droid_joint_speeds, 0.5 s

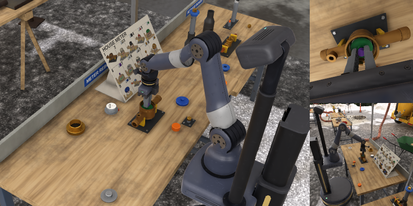R joints 14 32 92 0 55 -14, 481 -104 99, 1 0 -100, 1 -100 0, 15. Torso joints 506. Base. Camera -198 1167 1314, 34 -68 -64, -87 -49 6

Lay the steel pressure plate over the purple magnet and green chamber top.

[0.00, 0.00, 0.00, 0.00, 0.00, 0.00, 0.75, 0.000, 0.000, 0.000, 0.000]
